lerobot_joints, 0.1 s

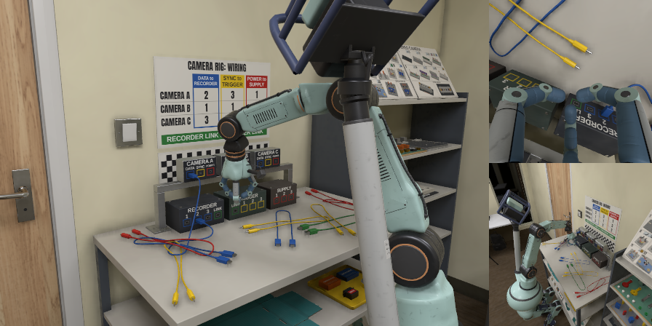R joints -19 8 89 -20 66 -52, 497 91 952, 18 -20 -96, 23 96 -15, 18, tips 0 -17 133, 15 9 132, -15 9 133. Torso joints 91. Base. Camera -403 773 1296, 77 -61 -20, -62 -79 0
{"j1.pos": -18.8, "j2.pos": 7.6, "j3.pos": 89.5, "j4.pos": -20.0, "j5.pos": 65.6, "j6.pos": -51.9, "grip.pos": 13, "thumb_x.pos": 0.0, "thumb_y.pos": -16.8, "thumb_z.pos": 132.6, "index_x.pos": 15.3, "index_y.pos": 8.8, "index_z.pos": 132.4, "middle_x.pos": -14.7, "middle_y.pos": 8.9, "middle_z.pos": 132.8, "t1.pos": 90.9, "forward.pos": 0.0, "left.pos": 0.0, "turn_left.pos": 0.0}

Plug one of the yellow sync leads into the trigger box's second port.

{"j1.pos": -12.7, "j2.pos": 8.3, "j3.pos": 86.9, "j4.pos": -9.5, "j5.pos": 68.5, "j6.pos": -48.8, "grip.pos": 13, "thumb_x.pos": 0.0, "thumb_y.pos": -16.4, "thumb_z.pos": 131.8, "index_x.pos": 15.4, "index_y.pos": 8.9, "index_z.pos": 132.3, "middle_x.pos": -14.6, "middle_y.pos": 8.9, "middle_z.pos": 132.9, "t1.pos": 90.9, "forward.pos": 0.0, "left.pos": 0.0, "turn_left.pos": 0.0}
